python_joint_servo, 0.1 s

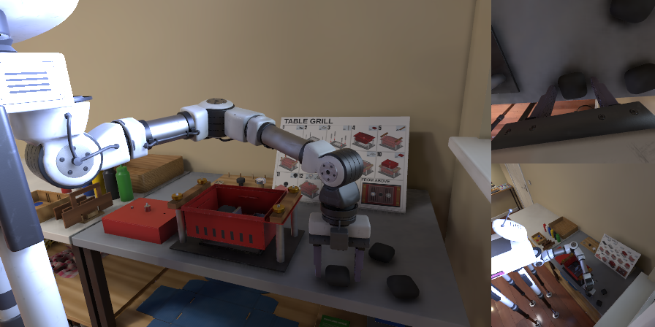R joints 2 95 101 101 87 78 53, 555 -401 24, -1 0 -100, 42 -91 0, 65. Torso joints 618. Base. Camera 34 -621 423, 73 63 -28, 64 -77 -6
arm.servo_j([0.040, 1.654, 1.771, 1.759, 1.519, 1.356, 0.923])
arm.gripper.move(0.065)
torso.move(0.618)
base.move(0.000, 0.000, 0.000)

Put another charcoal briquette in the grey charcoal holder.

arm.gripper.move(0.025)
